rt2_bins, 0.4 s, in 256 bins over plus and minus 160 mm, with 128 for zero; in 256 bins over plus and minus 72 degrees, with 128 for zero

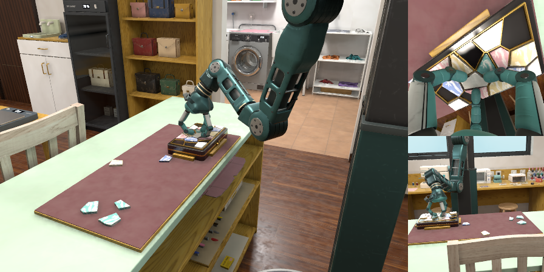R 436 -139 57, 0 -1 -100, -87 -49 0, 34, tips 0 -27 136, 21 12 137, -22 12 137. Base. Camera -40 799 506, 40 -83 -40, -90 -44 0

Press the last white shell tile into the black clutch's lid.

0 128 131 134 128 128 128 225 128 138 128 124 125 128 136 124 128 128 128 128
